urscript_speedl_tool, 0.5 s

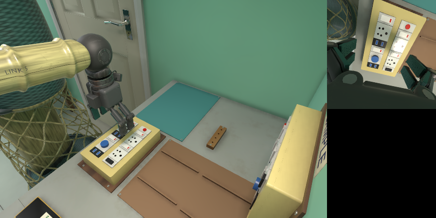R -173 422 448, 0 100 0, 80 0 -60, 112. Camera 1321, -2 64 77, 100 4 0

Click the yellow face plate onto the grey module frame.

speedl(in_tool([0.000, -0.032, -0.035, 0.00, 0.00, 0.00]), a=5)
rq_move(0)
